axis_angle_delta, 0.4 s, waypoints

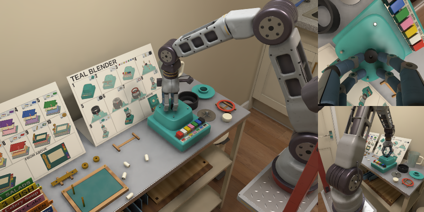R 822 160 117, -1 -1 -100, -80 60 0, 23, tips 18 -19 147, 18 20 147, -18 18 146, -18 -18 146. Base. Camera 139 881 924, 56 -54 -63, -68 -73 2

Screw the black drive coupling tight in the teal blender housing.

position: 0.7 -1.5 -0.1; rotation: 0.00 0.00 -1.00 53.7; gripper: 0.6; thumb: 0.0 1.5 -0.6; index: 0.0 -2.0 -0.7; middle: 0.0 -1.6 -0.6; ring: 0.0 1.6 -0.6
base: 0.0 0.0 0.0
